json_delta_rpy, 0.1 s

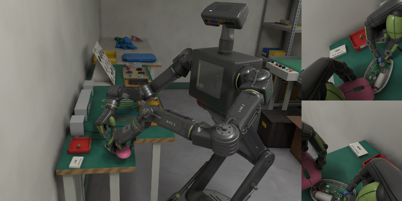R 529 -136 44, -10 41 -91, 98 19 -2, 0, tips 15 39 123, 17 55 124, 7 45 63, -10 43 56, -22 42 51. L 513 -28 51, -8 -22 -97, -93 37 0, 50, tips 15 -14 124, 24 -78 125, 5 -81 125, -10 -43 56, -22 -42 51. Camera 913 862 668, -47 -80 -38, -87 50 3

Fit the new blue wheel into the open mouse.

{"right": {"position": {"x": 0.0, "y": -0.1, "z": -2.2}}, "left": {"grip": 0.37}}
